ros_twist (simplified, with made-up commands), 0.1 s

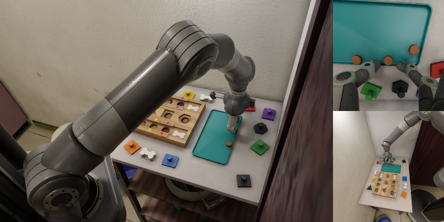R 654 216 45, 0 0 -100, 72 69 0, 34, tips 0 -30 176, 30 123 158, 0 27 178, -30 125 157. Base. Camera 234 -392 914, 16 67 -72, 93 -36 -12

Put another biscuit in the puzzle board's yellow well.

twist: {linear: {x: 0.014, y: -0.002, z: -0.045}, angular: {x: 0.00, y: 0.00, z: 0.00}}
gripper: {position: 0.034}
thumb: {thumb_x: 0.000, thumb_y: 0.000, thumb_z: 0.000}
index: {index_x: 0.000, index_y: 0.000, index_z: 0.000}
middle: {middle_x: 0.000, middle_y: 0.000, middle_z: 0.000}
ring: {ring_x: 0.000, ring_y: 0.000, ring_z: 0.000}
cmd_vel: {linear: {x: 0.000, y: 0.000}, angular: {z: 0.00}}
